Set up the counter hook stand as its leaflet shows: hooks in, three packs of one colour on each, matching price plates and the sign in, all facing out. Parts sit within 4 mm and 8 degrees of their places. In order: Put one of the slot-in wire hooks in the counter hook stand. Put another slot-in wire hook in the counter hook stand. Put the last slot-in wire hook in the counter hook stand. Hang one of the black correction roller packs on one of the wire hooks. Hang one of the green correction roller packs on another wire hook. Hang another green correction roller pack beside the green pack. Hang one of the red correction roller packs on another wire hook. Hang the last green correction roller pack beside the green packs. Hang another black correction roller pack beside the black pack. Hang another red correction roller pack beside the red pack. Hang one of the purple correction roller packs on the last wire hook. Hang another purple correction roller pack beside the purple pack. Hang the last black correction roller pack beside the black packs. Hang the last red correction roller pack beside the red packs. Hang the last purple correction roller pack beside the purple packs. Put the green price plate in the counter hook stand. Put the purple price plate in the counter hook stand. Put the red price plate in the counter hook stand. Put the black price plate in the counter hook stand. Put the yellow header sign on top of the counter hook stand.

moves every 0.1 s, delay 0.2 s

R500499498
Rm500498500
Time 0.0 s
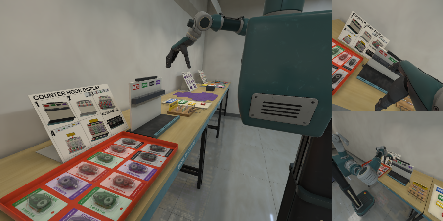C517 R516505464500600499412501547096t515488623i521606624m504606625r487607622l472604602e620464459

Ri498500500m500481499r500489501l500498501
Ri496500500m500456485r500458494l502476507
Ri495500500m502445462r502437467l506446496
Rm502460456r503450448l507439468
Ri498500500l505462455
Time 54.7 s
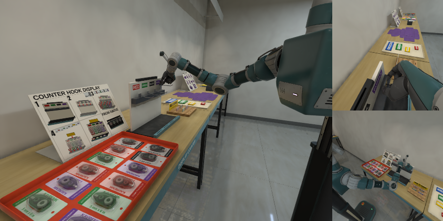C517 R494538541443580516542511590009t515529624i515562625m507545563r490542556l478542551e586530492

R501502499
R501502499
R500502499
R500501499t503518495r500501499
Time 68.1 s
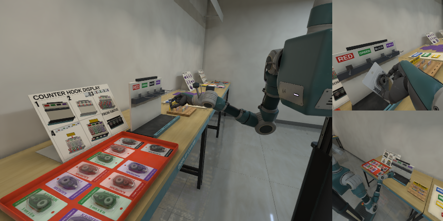C517 R512558485412546513499472596023t514520624i515573625m507545562r490543556l478542551e630577447

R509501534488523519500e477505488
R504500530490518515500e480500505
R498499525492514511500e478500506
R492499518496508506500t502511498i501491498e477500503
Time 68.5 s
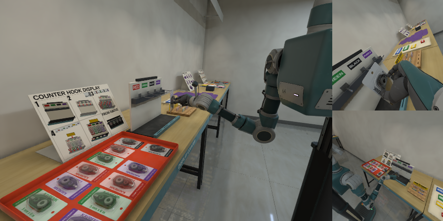C517 R514558501410527535534494594005t515533621i516559622m507545562r490543556l478542551e622580440

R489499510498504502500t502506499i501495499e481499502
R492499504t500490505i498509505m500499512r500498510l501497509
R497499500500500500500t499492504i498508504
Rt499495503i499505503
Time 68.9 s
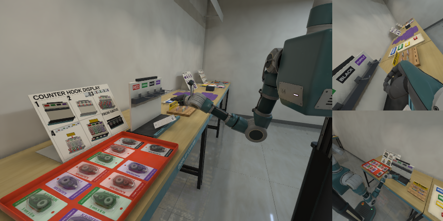C517 R510557507412524540542500591000t516540621i517555622m507544565r490542558l478541553e614580441

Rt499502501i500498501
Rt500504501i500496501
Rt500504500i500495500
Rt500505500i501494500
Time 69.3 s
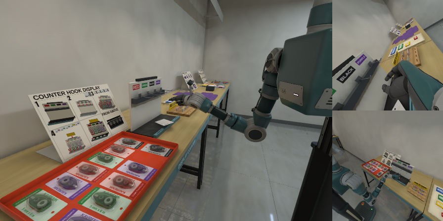C517 R510557507412524540541500591001t515536624i516559626m507544574r490541566l479539560e614580441

Ri501494499
Rt500495502i500506502m499500507
Rt499476503i500523503m498507527
Rt500460501i504542501m499533545
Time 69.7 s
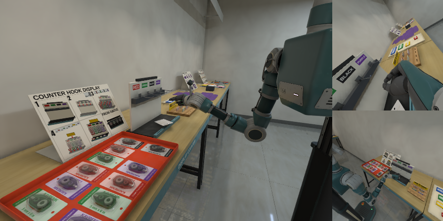C517 R510557507412524540541500591000t515539625i516555626m506544576r490541566l479539560e614580441

Rt500458497i504541496m500555541
Rt501470496i506529496m501549522
Ri505515496m502531504
Rm501514500
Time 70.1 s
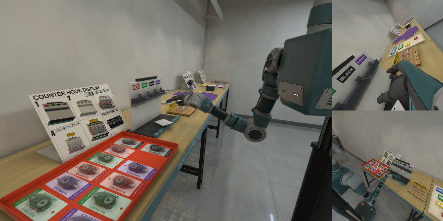C517 R510557507412524540541500591087t515494625i520598626m505593626r490541566l479539560e614580441

hold
hold
hold
hold
hold
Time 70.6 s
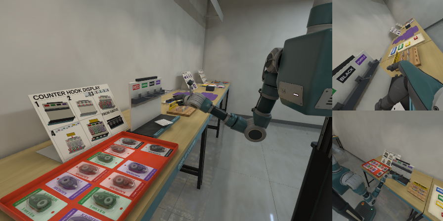C517 R510557507412524540541500591096t515488623i524602626m506607626r490541566l479539560e614580441

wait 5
R501500496504497495500t500508502i500499500m500496500
R501501492508493489500t500514502i500494500m500491500
R502502488512489482500t499516501i500492499m500489499
R502503484515486476500t499511500m500489500e527489530
R502504482518484472500t500509499i500492499m500488500e529484538
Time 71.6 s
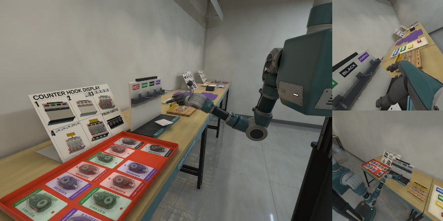C517 R511559504412532536532485593080t515501625i523594626m506598625r490541566l479539560e619579445

R501505481520482470500t500511500i500489500m500488500e528478543
R500505480520481469500t500513500i500487500m500488500e523474545
R500504479520481468500t500512500i500488500m500488500e517470546
R499505480520481468500t500509500i500488500m500488500e511466546
